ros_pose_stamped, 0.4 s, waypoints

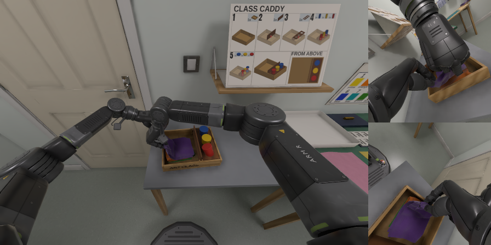R 453 100 117, 18 -36 -92, -10 92 -38, 0, tips 13 35 125, 23 49 125, 6 51 126, -10 43 56, -22 41 51. L 533 126 130, 1 -37 -93, -10 92 -37, 0, tips 14 -41 126, 24 -51 126, 5 -52 125, -11 -43 56, -22 -42 51. Base. Head 0 42. Camera 95 2 613, 72 0 -70, 0 -100 0
right_pose: {position: {x: 0.4531, y: 0.0999, z: 0.1169}, orientation: {x: -0.068, y: 0.977, z: -0.188, w: 0.077}}
right_gripper: {position: 0.0003}
right_thumb: {thumb_x: 0.0132, thumb_y: 0.0347, thumb_z: 0.1251}
right_index: {index_x: 0.0233, index_y: 0.0493, index_z: 0.1254}
right_middle: {middle_x: 0.0062, middle_y: 0.0507, middle_z: 0.1261}
right_ring: {ring_x: -0.0105, ring_y: 0.0430, ring_z: 0.0558}
right_little: {little_x: -0.0218, little_y: 0.0414, little_z: 0.0511}
left_pose: {position: {x: 0.5334, y: 0.1264, z: 0.1302}, orientation: {x: 0.052, y: -0.981, z: 0.189, w: 0.004}}
left_gripper: {position: 0.0000}
left_thumb: {thumb_x: 0.0144, thumb_y: -0.0409, thumb_z: 0.1256}
left_index: {index_x: 0.0241, index_y: -0.0506, index_z: 0.1258}
left_middle: {middle_x: 0.0053, middle_y: -0.0516, middle_z: 0.1253}
left_ring: {ring_x: -0.0105, ring_y: -0.0433, ring_z: 0.0557}
left_little: {little_x: -0.0221, little_y: -0.0417, little_z: 0.0509}
base: {forward: 0.0000, left: 0.0000, turn_left: 0.000}
head: {pan: -0.001, tilt: 0.732}

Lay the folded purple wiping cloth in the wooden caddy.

right_pose: {position: {x: 0.4536, y: 0.0852, z: 0.1152}, orientation: {x: -0.067, y: 0.977, z: -0.189, w: 0.076}}
right_gripper: {position: 0.0000}
right_thumb: {thumb_x: 0.0167, thumb_y: 0.0522, thumb_z: 0.1195}
right_index: {index_x: 0.0212, index_y: 0.0417, index_z: 0.1229}
right_middle: {middle_x: 0.0054, middle_y: 0.0429, middle_z: 0.1216}
right_ring: {ring_x: -0.0107, ring_y: 0.0434, ring_z: 0.0555}
right_little: {little_x: -0.0210, little_y: 0.0405, little_z: 0.0518}
left_pose: {position: {x: 0.5359, y: 0.1054, z: 0.1333}, orientation: {x: 0.052, y: -0.981, z: 0.189, w: 0.004}}
left_thumb: {thumb_x: 0.0166, thumb_y: -0.0581, thumb_z: 0.1200}
left_index: {index_x: 0.0222, index_y: -0.0424, index_z: 0.1225}
left_middle: {middle_x: 0.0052, middle_y: -0.0453, middle_z: 0.1221}
left_ring: {ring_x: -0.0107, ring_y: -0.0436, ring_z: 0.0554}
left_little: {little_x: -0.0217, little_y: -0.0417, little_z: 0.0509}
base: {forward: 0.0000, left: 0.0001, turn_left: 0.000}
